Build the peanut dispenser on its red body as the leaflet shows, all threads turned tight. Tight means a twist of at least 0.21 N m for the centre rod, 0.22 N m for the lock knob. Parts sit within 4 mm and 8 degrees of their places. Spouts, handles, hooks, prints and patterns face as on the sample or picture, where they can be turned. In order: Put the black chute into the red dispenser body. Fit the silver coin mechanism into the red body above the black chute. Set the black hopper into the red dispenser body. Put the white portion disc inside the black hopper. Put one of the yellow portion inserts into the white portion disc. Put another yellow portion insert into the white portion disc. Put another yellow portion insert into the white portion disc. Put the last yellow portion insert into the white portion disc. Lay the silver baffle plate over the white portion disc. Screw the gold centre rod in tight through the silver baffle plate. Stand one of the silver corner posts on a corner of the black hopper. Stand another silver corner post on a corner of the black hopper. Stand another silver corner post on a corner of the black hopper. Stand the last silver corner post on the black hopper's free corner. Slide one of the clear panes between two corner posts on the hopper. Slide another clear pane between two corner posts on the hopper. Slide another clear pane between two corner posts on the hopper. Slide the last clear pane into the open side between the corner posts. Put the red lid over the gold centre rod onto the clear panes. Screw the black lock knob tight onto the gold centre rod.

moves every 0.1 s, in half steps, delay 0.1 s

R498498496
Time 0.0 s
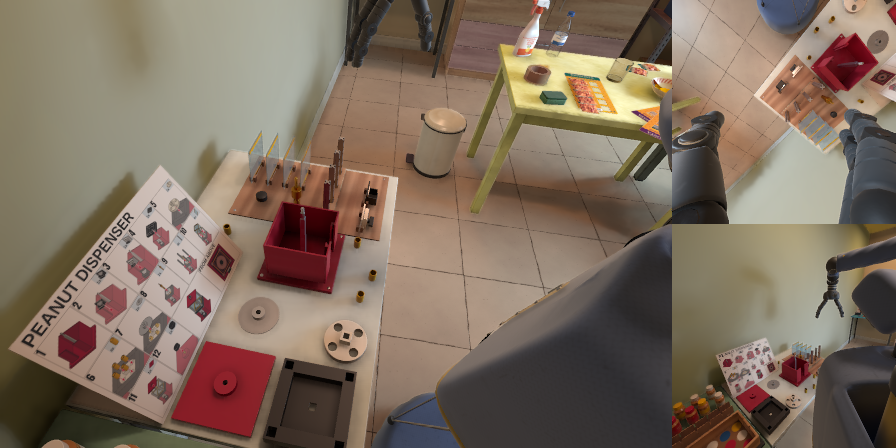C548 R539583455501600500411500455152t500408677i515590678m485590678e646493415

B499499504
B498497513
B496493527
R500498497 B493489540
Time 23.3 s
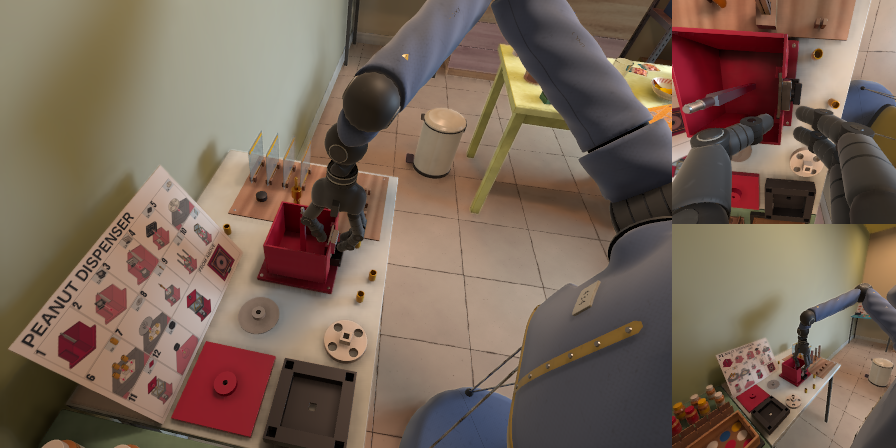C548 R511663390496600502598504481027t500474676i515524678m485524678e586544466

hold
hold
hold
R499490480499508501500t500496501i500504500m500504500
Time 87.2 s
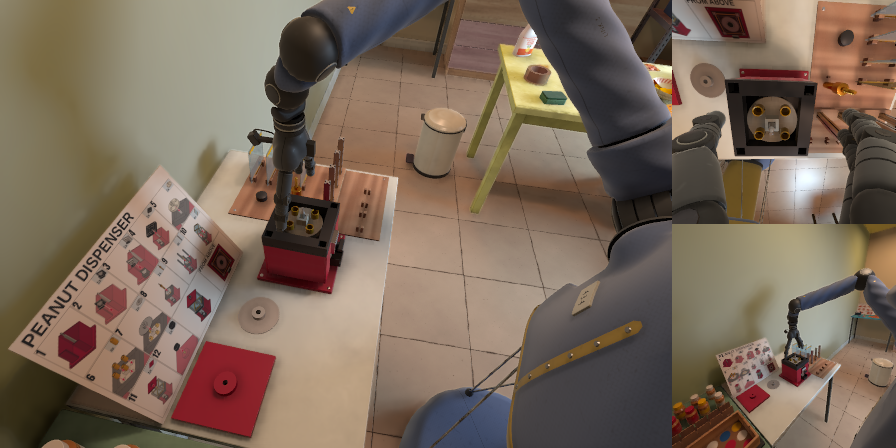C548 R488646407501600505523495597144t500415677i515582679m485582679e584524447

R485490454t500508499i500490499m500490499
R482494443499496499500t500507499i500490499m500489499
R479496437499496499500t500506500i500489500m500488500
R476496435499496501500t500506500i500488500m500487500
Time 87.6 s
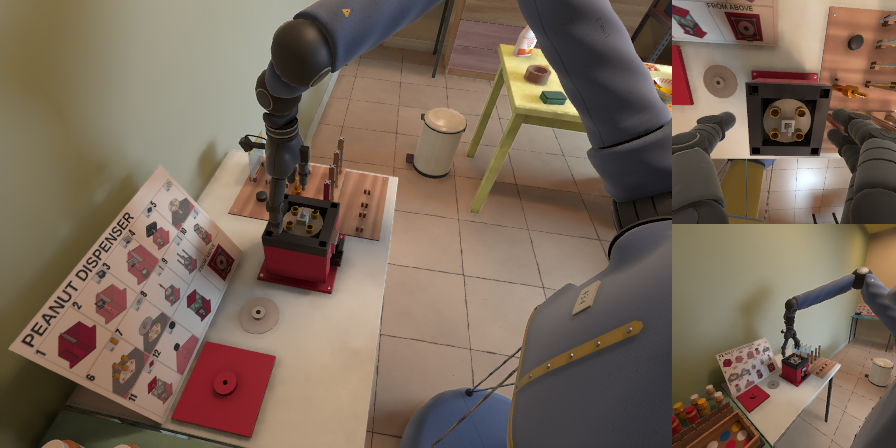C548 R485644399502600504521495598123t500425677i515571678m485571678e580523442

R476496435499496501500t500507500i500487500m500487500
R479498434499496501500t500508500i500488500m500487500
R479498434499496501500t500509500i500488500m500487500
R477502436497496500500t500509500i500488497m500487495
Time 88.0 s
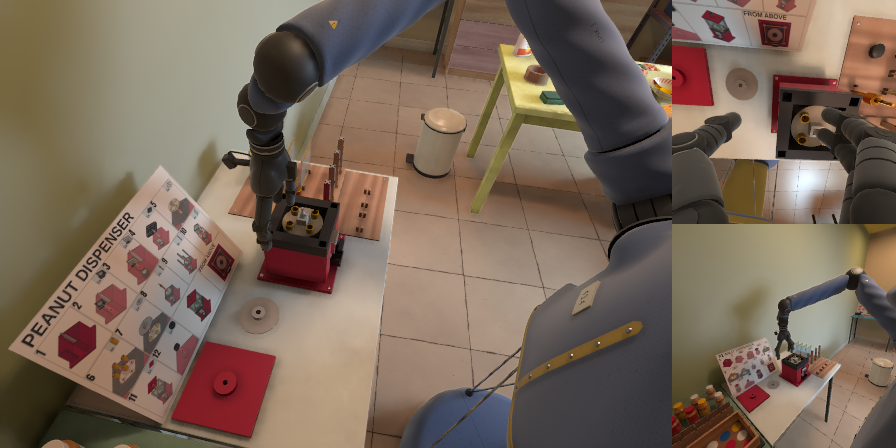C548 R480644386501600504518496598101t500433677i515557678m485556678e572524435

R477506436497496500500t500509500i500488493m500488491e463508461
R479518437500496500500t500510500i500488488m500487483e463512461
R480528441499494501500t500510500i500488485m500490487e460522469
R482540451t500510498i500496492m500496492
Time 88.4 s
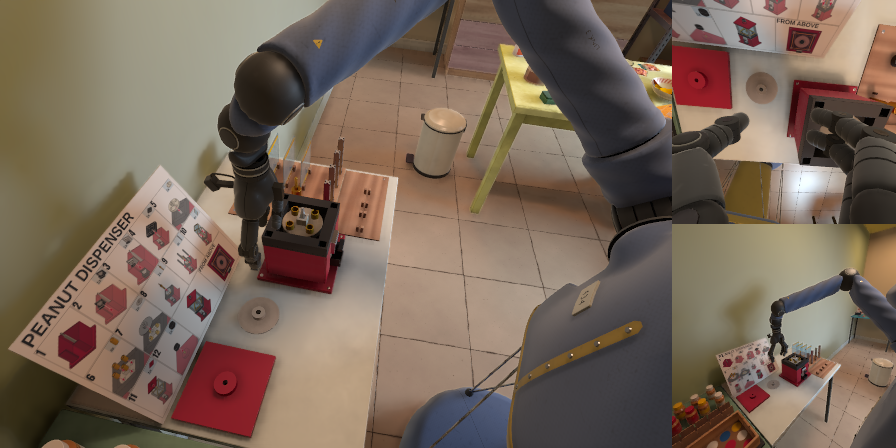C548 R475646372501600503515497599074t500443677i515542671m485539669e565525426

R487548461499496501500t500512490i500496493m500498497
R492556471499496501500t500512486
R495562476497494500500t500512488i500500499m500500499
R495564485t500506499i500497499m500498499
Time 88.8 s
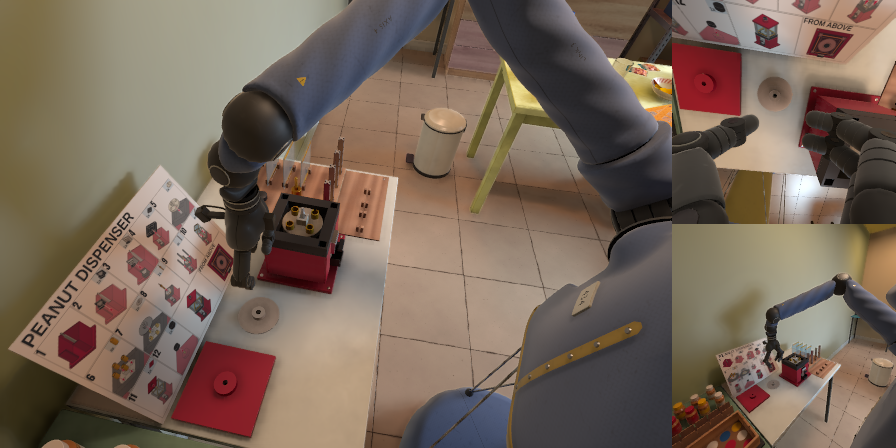C548 R472657364501600502512498599053t500458669i515534661m485534660e557532423

R498564487499496501500t500497504i500499500m500501500
R497562489t500499499i500499499m500500501
R498564487499496501500t500501495m500500501
R497560489t500503496i500499500m500498500
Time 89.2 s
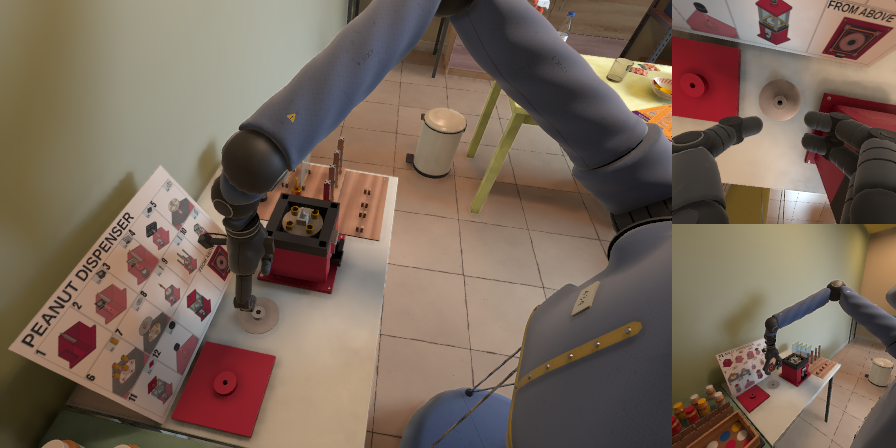C548 R471673361501600501509499600049t500462665i515533660m485534660e550542424

R498552490500496500500t500502496i500500501m500500499
R500540492t500501497
R500534494t500501497i500501500m500501500e487522499
R500530497e490518502
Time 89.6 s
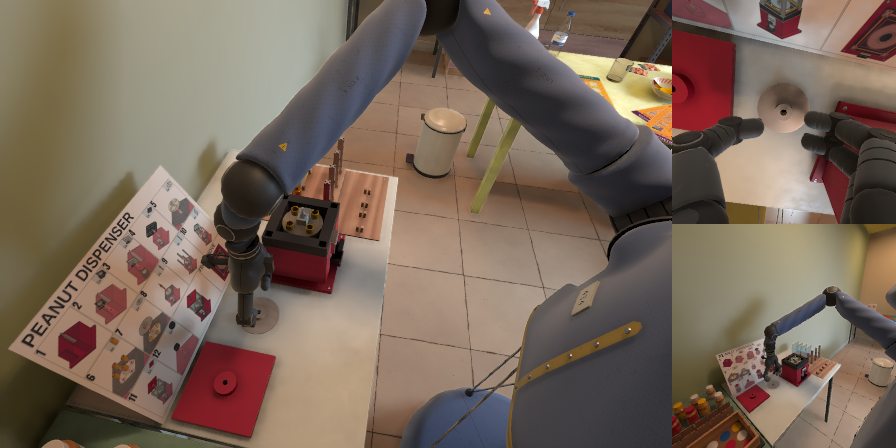C548 R470684359501600500506500600046t500465660i515533661m485533660e546548423

R501528499
R501520499
R501512499
hold
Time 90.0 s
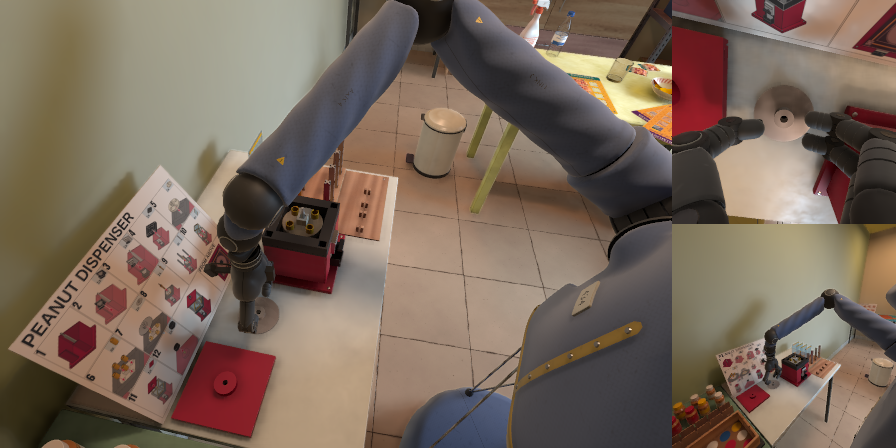C548 R470689359501600500506500600046t500465659i515533660m485534660e544551423

hold
hold
R500512497t500503500i500495500m500495500
R501528496
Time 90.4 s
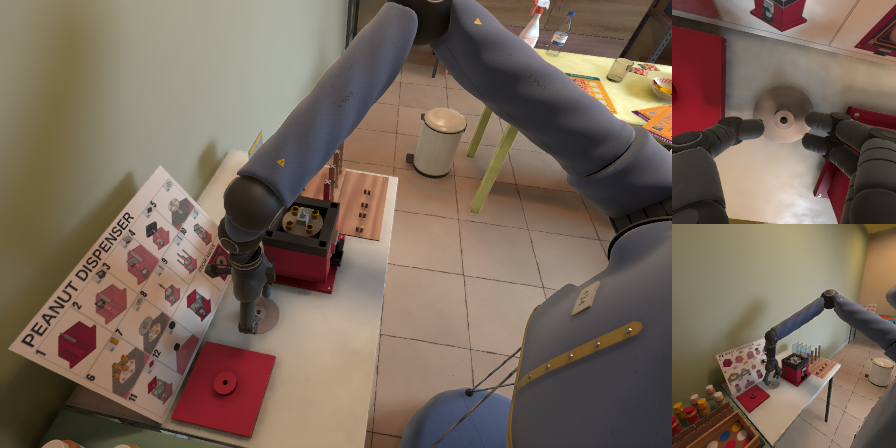C548 R470690359501600500506500600046t500465659i515533660m485534660e544551423

R501534496i500495500m500495500
R500528497499500501500t500506500i500495500m500495500
R500514497i500495500m500495500
Ri500495500m500495500
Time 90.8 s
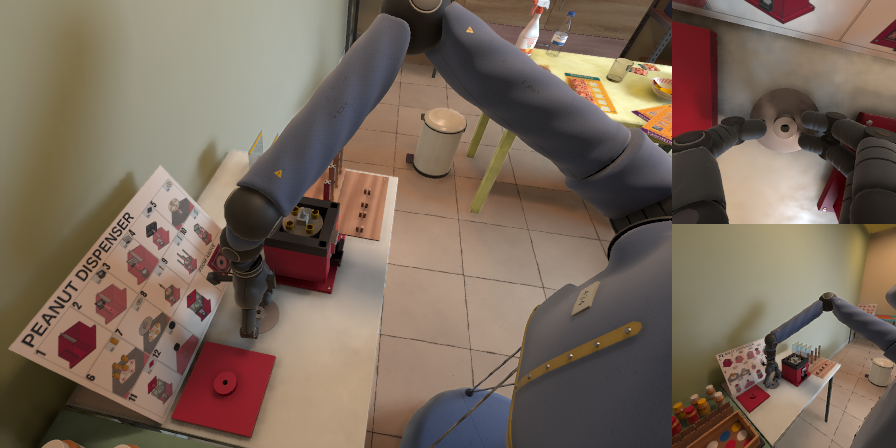C548 R470696359501600500507500600037t500469659i515528660m485528660e542555423

Rt500503500i500495500m500495500
Rt500503500i500495500m500495500
R501498499t500503500i500495500m500495500
Rt500504500i500495500m500495500
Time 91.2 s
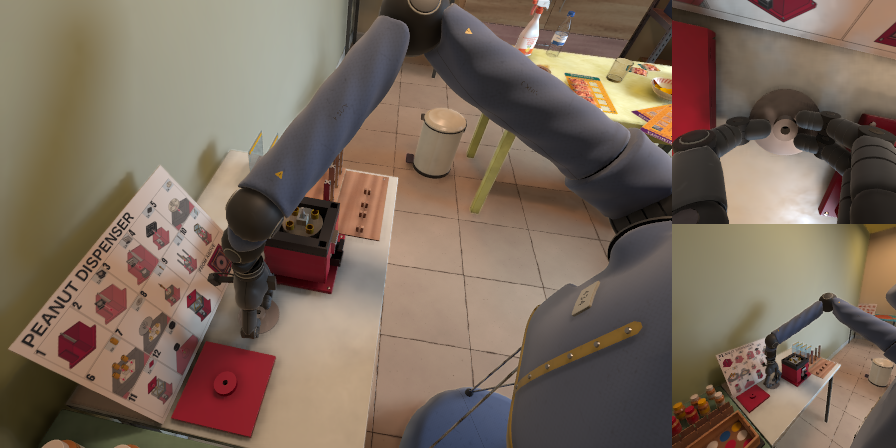C548 R470697359500600500507500600026t500474659i515522660m485522660e542556424

Rt500504499i500495500m500495500
Rt500499499i500495500m500501500
Rt500500499i500499500m500499500
Rt500503498i500499498m500498498
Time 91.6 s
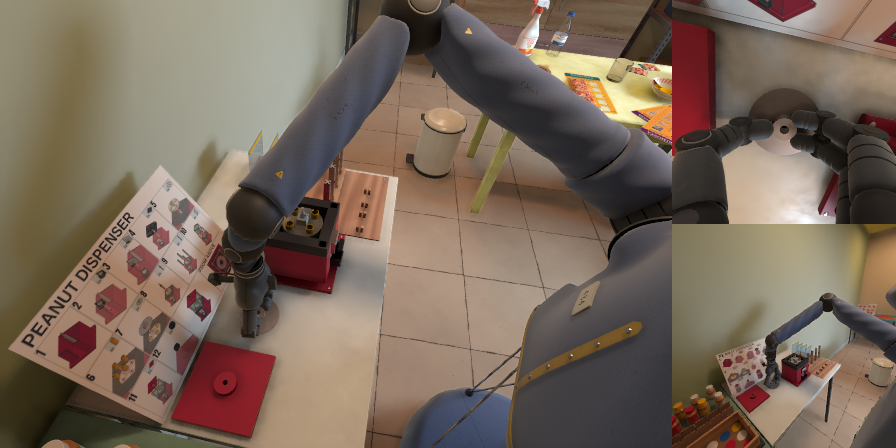C548 R470697359500600500507500600020t500476659i515518660m485519661e542556424

Ri500499499
Rt500503499i500500499m500498499
Ri500498499
Rt500503499m500497499
hold
Rt500504499i500497499m500496499
hold
Ri500496499
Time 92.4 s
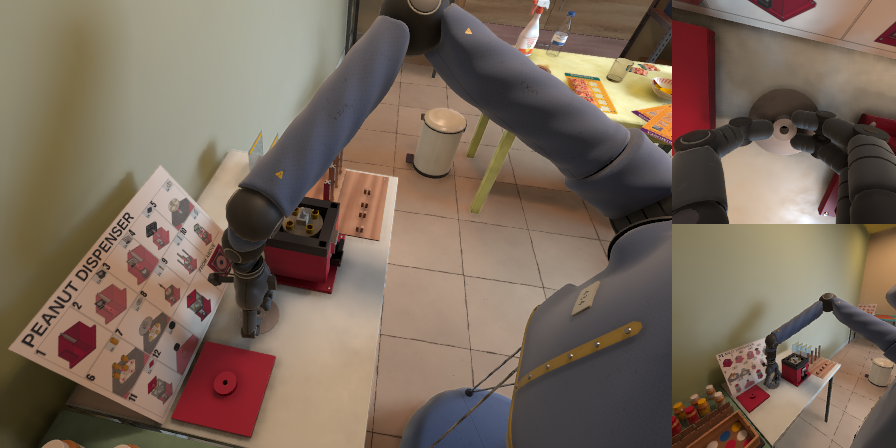C548 R470697359500600500507500600019t500477658i515518660m485519660e542556424

Rt500504498
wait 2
R501482499
R501462499
R504436504
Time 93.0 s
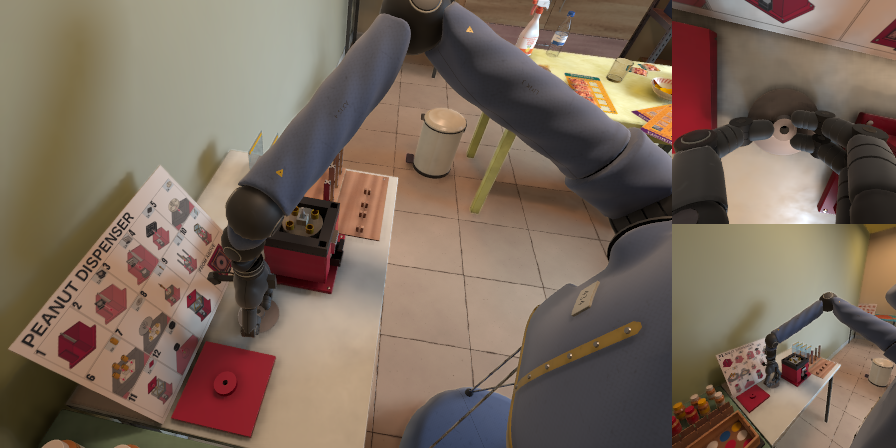C548 R470695359500600500507500600018t500477658i515517660m485518660e543555424

R506414508500498500500t500503499
R509400514t500504499i500496498m500496498
R511396518m500495498e543438504
R517398526501498499500t500505498i500495497
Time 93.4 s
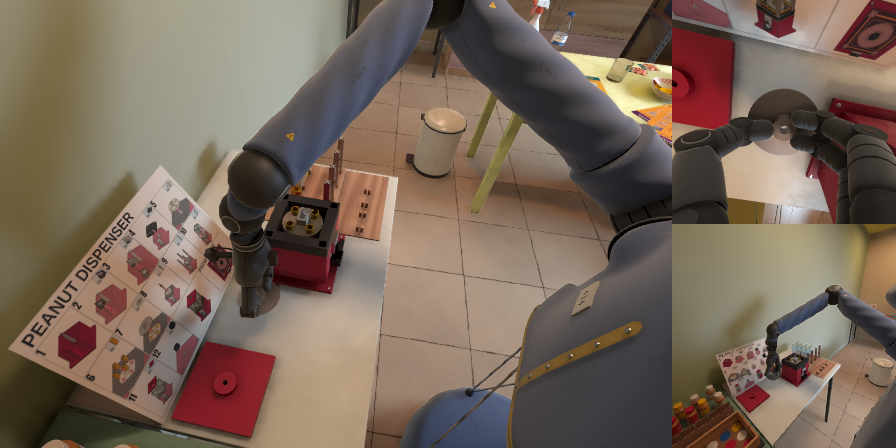C548 R472677362500600500506500600018t500477658i515517660m485518660e549545426

R523404537
R531412550
R535420562500498500500
R539430570
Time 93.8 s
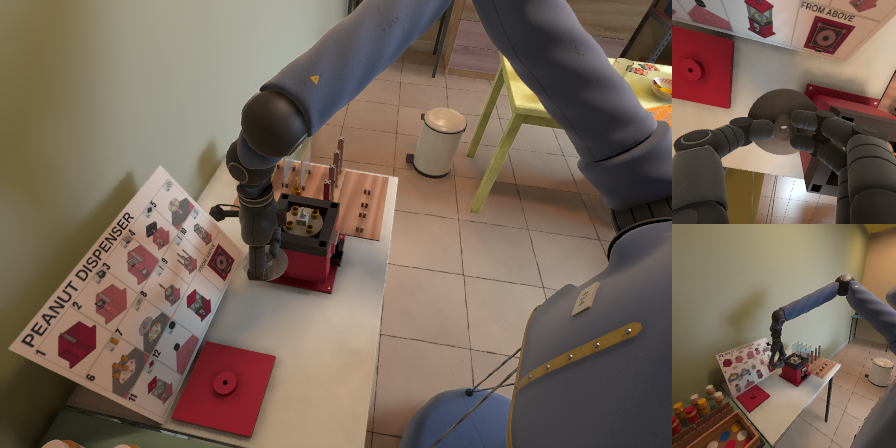C548 R478655373500600500504500600018t500477658i515517660m485518660e565529433

R543440574
R545448576e566470544
R546456580501498499500e567474542
R543472577e560486544
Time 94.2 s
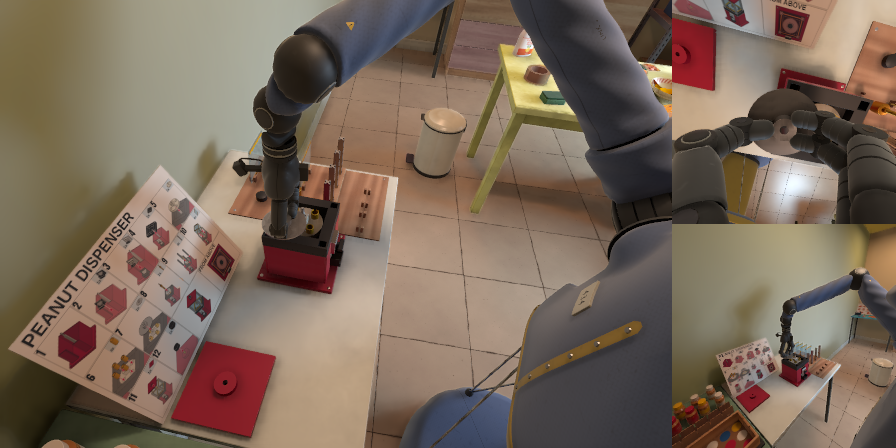C548 R486645388499600500504500600018t500477658i515517660m485518660e577524441

R540490569e549500542
R528510547e526508531
R515524525e505514521
R505526507e492516512
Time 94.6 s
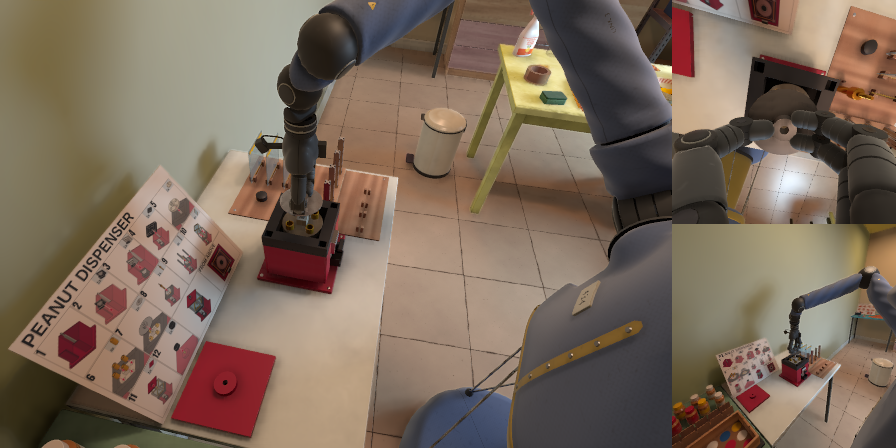C548 R494645401500600500503500600018t500477658i515517660m485518660e589523449

R501524499e490516508
R503512497e493510505
R503502497e497506503
Re499504501
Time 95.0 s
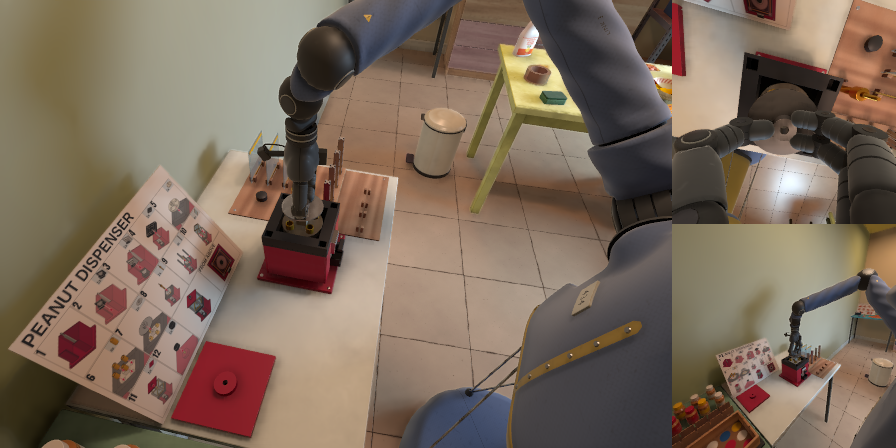C548 R494649402500600500503500600018t500477658i515517660m485518660e587525451

hold
hold
R500500497
R500504497503500500500
R501508499
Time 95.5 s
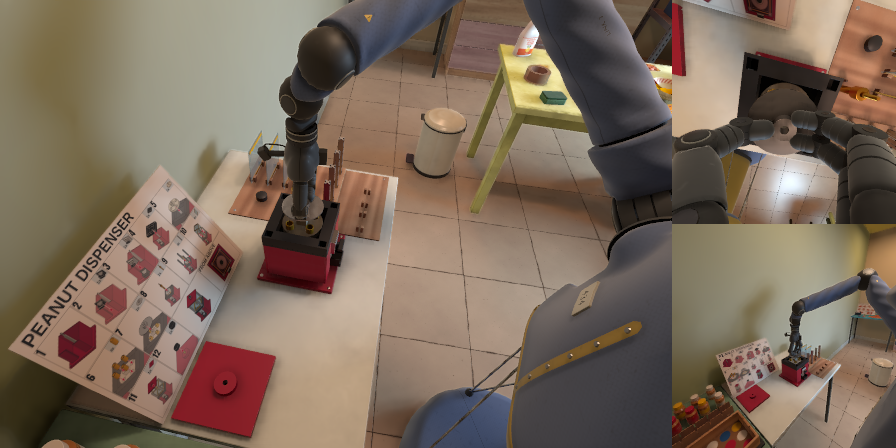C548 R494649402500600500503500600018t500477658i515517660m485518660e587525451

R500508497503500500500t500504499m500495497
R500506497504500498500
R500506497
R501508496503498500500
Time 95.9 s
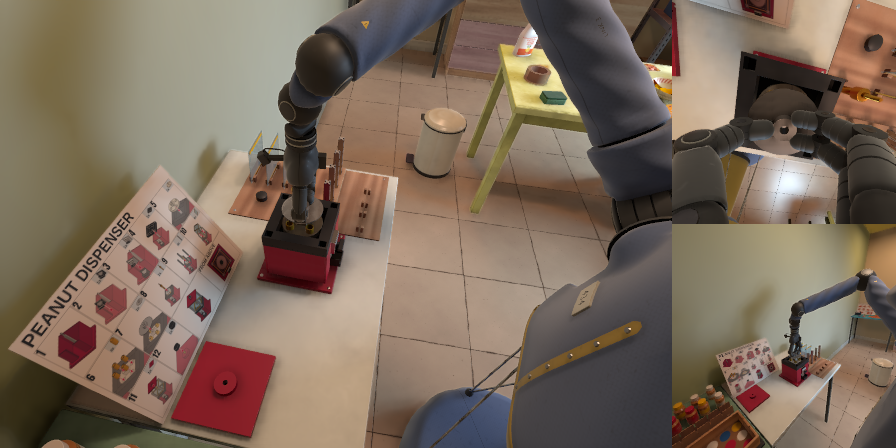C548 R494651402501600502503498600018t500477658i515517660m485518660e585525449

R501508499503500500500
R501506499503500500500
R501506496
R501508496
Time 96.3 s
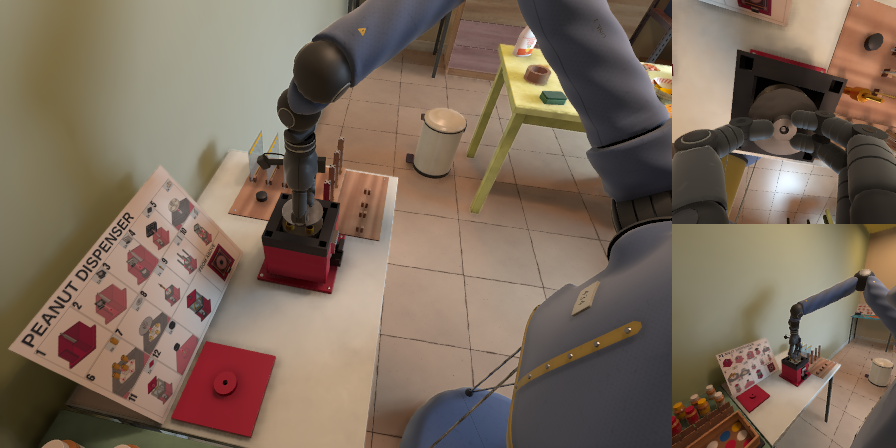C548 R494654402501600504503496600018t500477659i515517660m485518660e584526449

R501508499
R501508499
R501506496
R501506496
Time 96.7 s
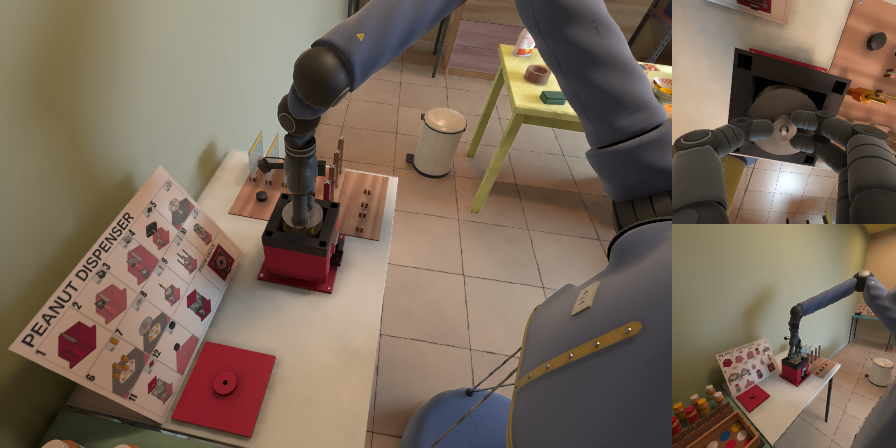C548 R494656402501600504502496600018t500477659i515517660m485518660e583527449

R500506497
hold
hold
hold
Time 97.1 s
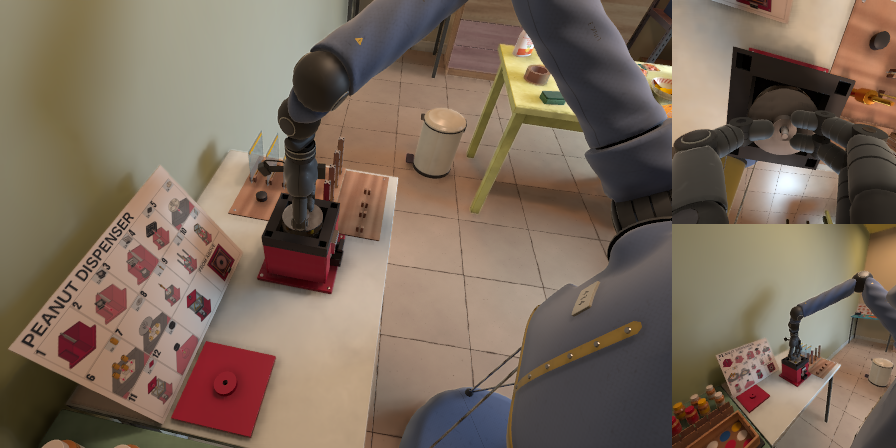C548 R494657402501600504502496600018t500477658i515517660m485518660e582528449

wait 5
R501498496500502500500t500502500i500497499m500497499
R501498496500504500500t500500499i500499500m500499500
R501496499t500498500i500502500m500502500
R501492499t500497500i500503500m500503500
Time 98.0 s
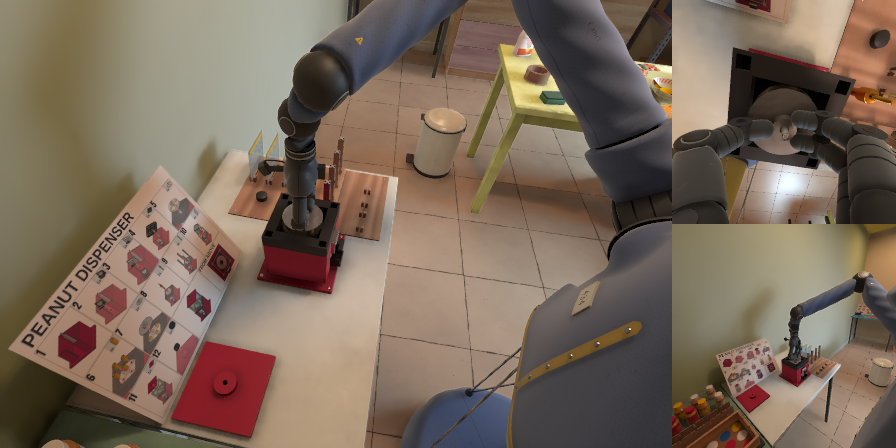C548 R494657402501600504504496600019t500476658i515517660m485518660e582528449

R500480497t500496500i500505499m500505499
R500464497t500493501i500510500m500509500
R501446496500498500500t500490501i500514500m500513500
R503438497t500493500
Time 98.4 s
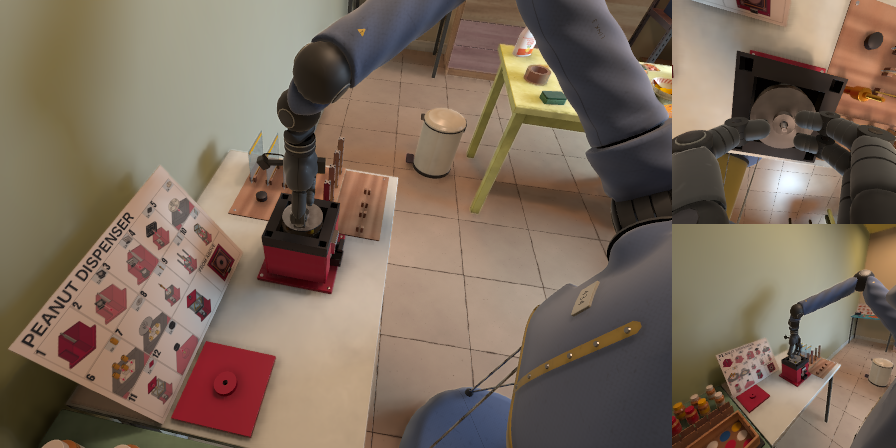C548 R494652402501600504504496600031t500471659i515524660m485525660e584526449

R501448499500498500500i500507500
R500466497t500499500
R500484497
hold
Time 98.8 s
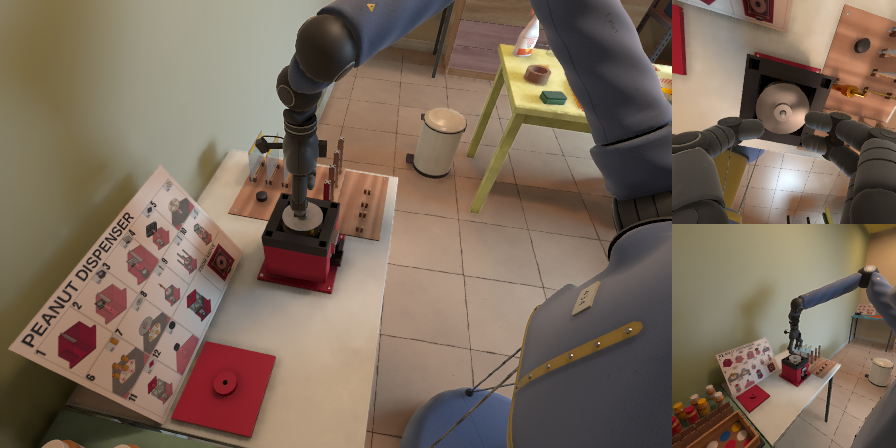C548 R494643402501600504503496600046t500465659i515533660m485534660e588522447

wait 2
Rt500494506i500507506m500507506
Rt500476516i500524516m500524516
Rt500456519i500544519m500544519
Rt500457512i500548511m500548511
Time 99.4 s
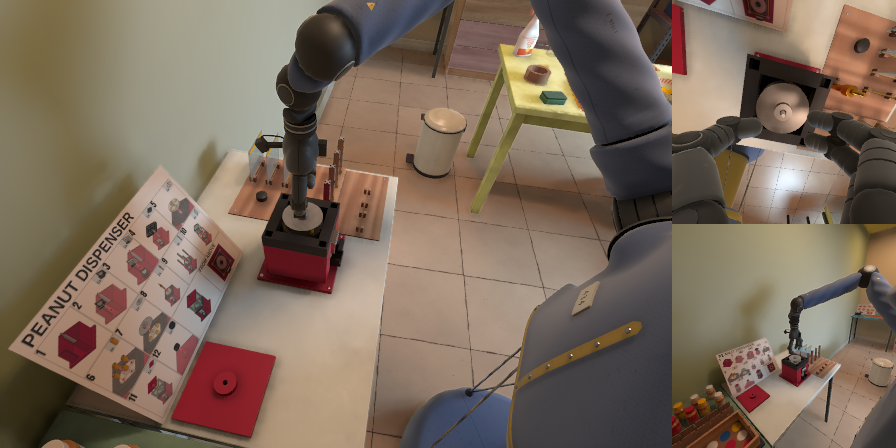C548 R494643402501600504503496600074t500451670i515548671m485548672e588521447

Rt500470504
Rt500482498
Ri500505499m500505499
hold
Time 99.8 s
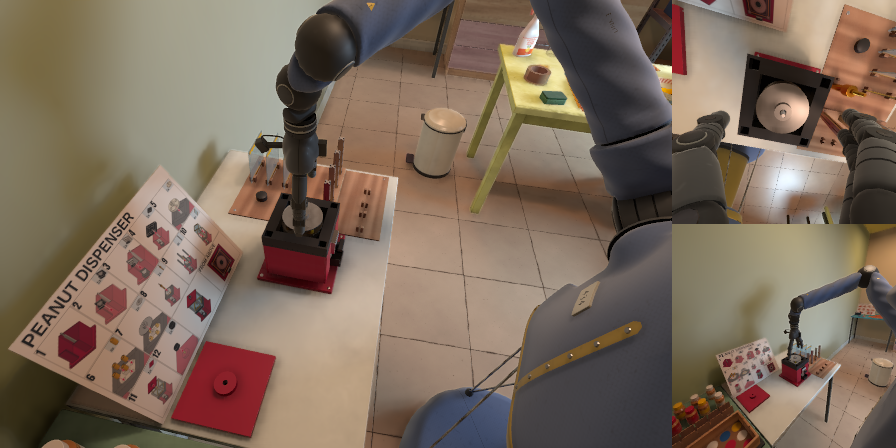C548 R494643402501600504503496600152t500411678i515589678m485589678e588521447

Rt500503499i500496500m500496500
R500496500t500512499i500487500m500487500
R499496501500498500500
R499494504t500511500i500489500m500489500
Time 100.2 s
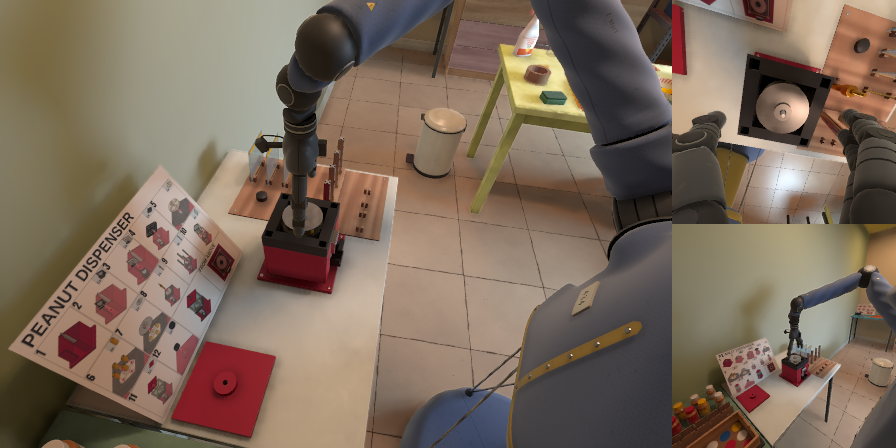C548 R494643402501600504503496600149t500413677i515585678m485585678e588521447

R499492510500496500500t500508500i500489500m500489500
R499490516t500507500i500488500m500488500
R498490520500494500500t500506500i500489500m500489500
R497490524500494500500t500506500i500489500m500489500
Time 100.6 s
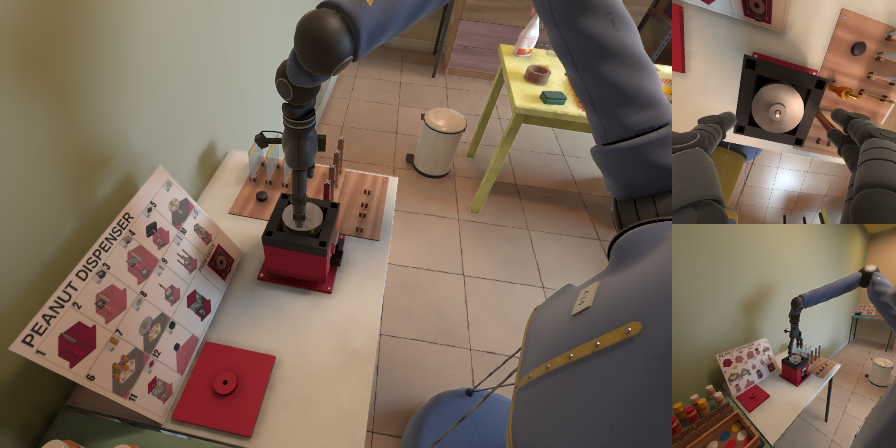C548 R493642405501600504500496600121t500426677i515570678m485570678e589521448

R494488527500492500500t500507500i500488500m500488500
R494486530500492500500t500508500i500488500m500488500e507496501
R494488533500492500500t500509500i500488500m500488500
R494490533500492500500t500509500i500488500m500488500
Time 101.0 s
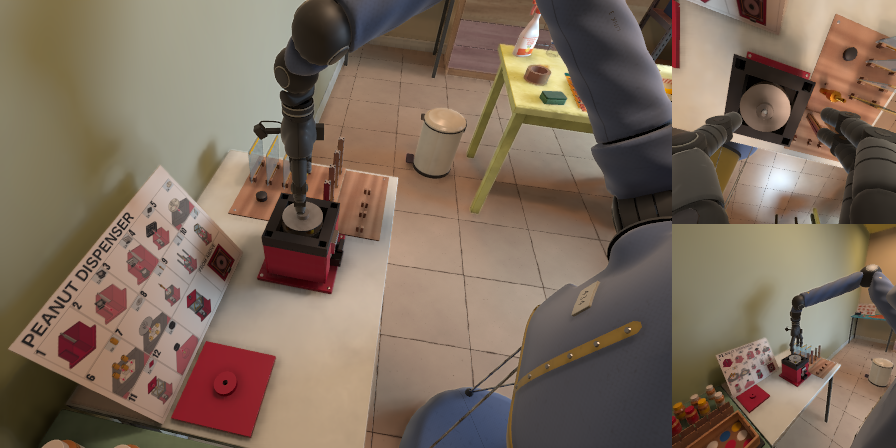C548 R492640411501600503495497600100t500433677i515556678m485556678e591520449

R494490533500492500500t500509500i500488500m500488500
R494492533500492500500t500509500i500488500m500488500
R496494534500492500500t500509500i500490500m500489500
R494496533500492500500t500510500i500495500m500495500
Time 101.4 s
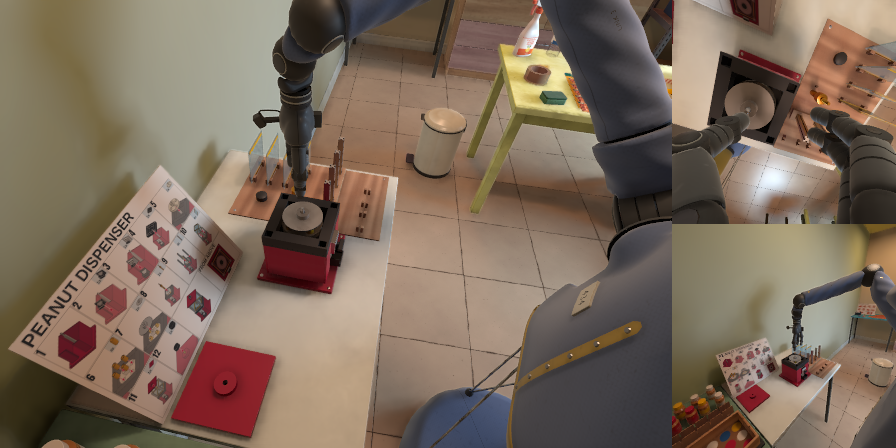C548 R491639419501600502489498599076t500444677i515542678m485543678e593520450

R496500531500492500500t500512500i500496500m500496500
R496504531500492500500t500512500
R496508531500492500500t500501500
R496512529500490500500t500502499i500496499m500496499
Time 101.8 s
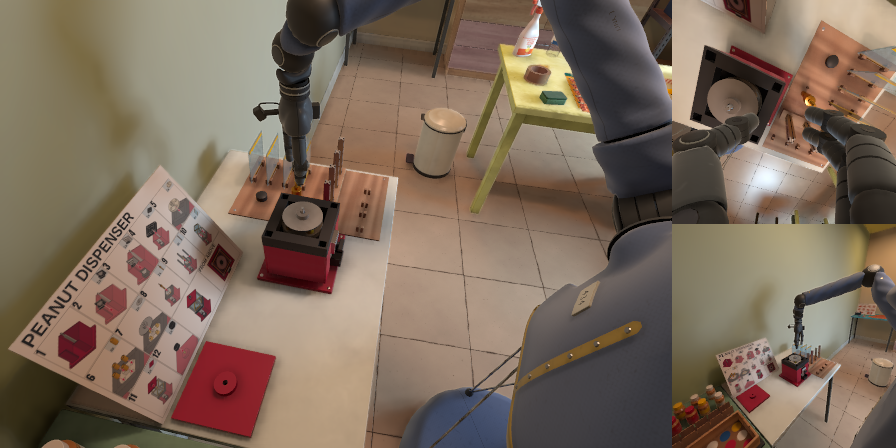C548 R489639427501600502482499598055t500458677i515536678m485536678e594521452

R496516529500490500500t500501500i500499500m500499500
R497518527499492501500t500507499i500497499m500497499
R497520524499492501500t500509499i500496499m500496499
R497522521500492500500t500501500i500501500m500501500
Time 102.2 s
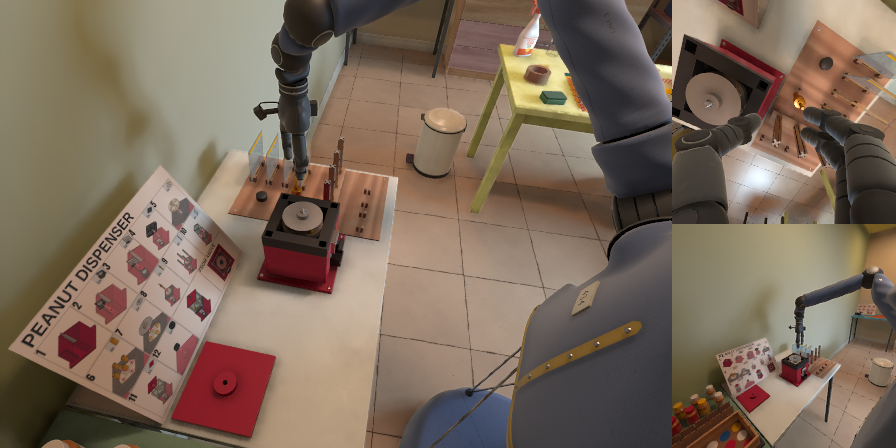C548 R489643433501600501476500597052t500460677i515534678m485534678e594523454

R497520519501492501500t500500501
R498520517501494501500t500499501
R499516516500496500500
R498516511500496500500
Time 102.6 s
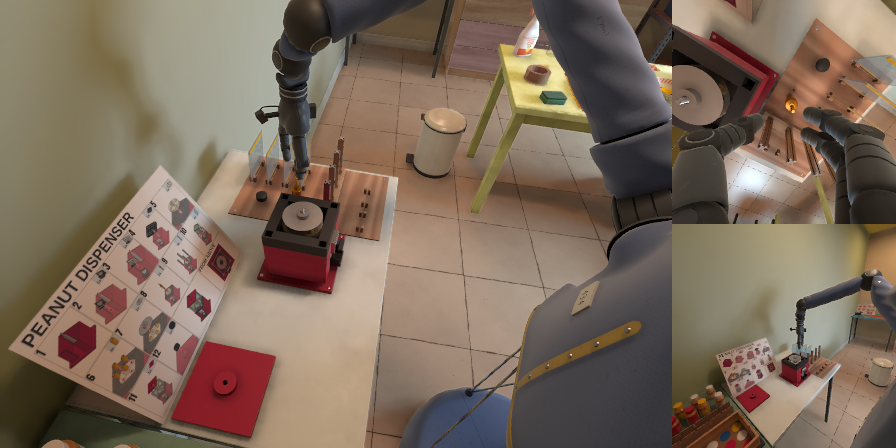C548 R488648438500600501471500596049t500462677i515534678m485535678e593526456

R499514507500496500500i500501500
R499514504
R500514503500498500500e494508503
R501514501
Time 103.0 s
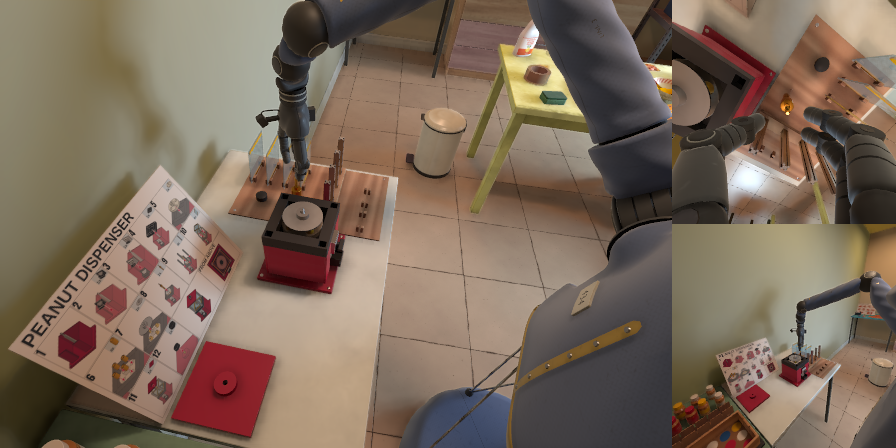C548 R487652440501600500468500595049t500463677i515535678m485535678e592528457

R501510499
R500508497
R500506497
R500504497
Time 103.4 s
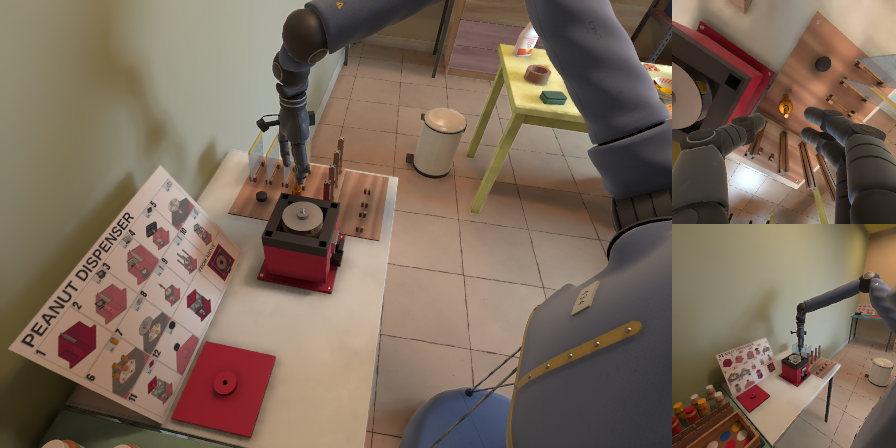C548 R487655441501600500468500595049t500463677i515535678m485535678e591529457

R501502496
hold
hold
R501496499
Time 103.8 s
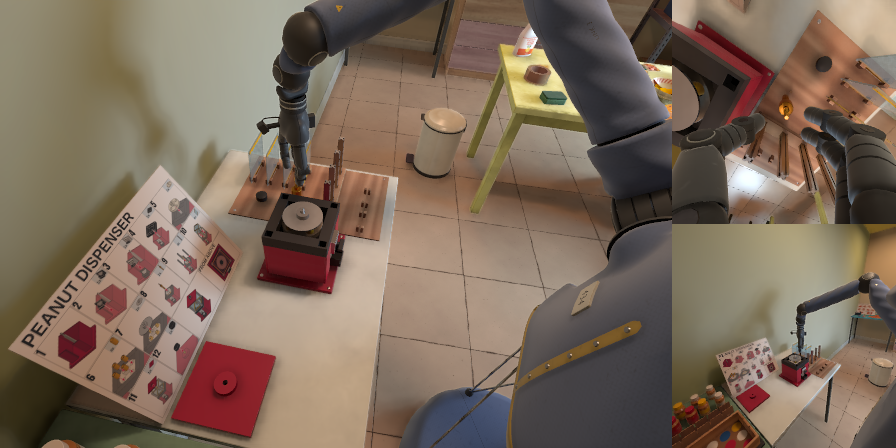C548 R487656441501600500468500595049t500463677i515535678m485535678e591529458

hold
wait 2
R500512497t500505500i500496500m500495500
R500528497e490536523
R501550499t500505500i500496500e486558539
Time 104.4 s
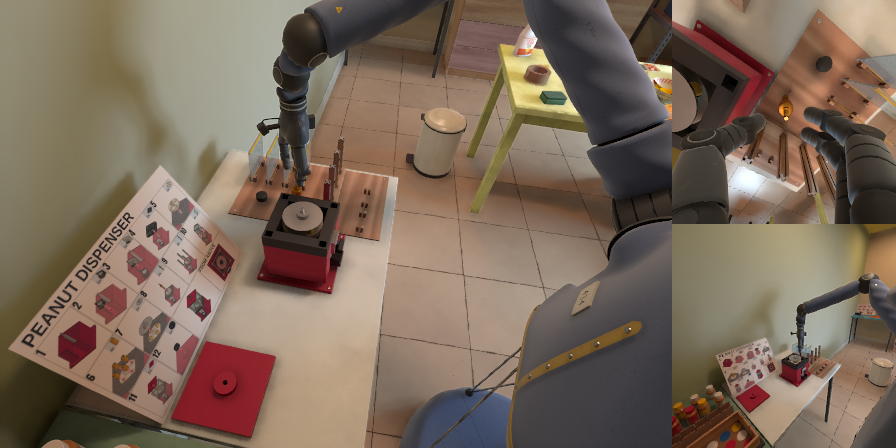C548 R487658441501600500468500595046t500465677i515534678m485533678e591530458

R503562500t500505500i500496500m500496500
R503562497t500505500i500496500m500496500
R500548494t500505500i500496500m500496500
R500534497t500505500i500496500m500496500
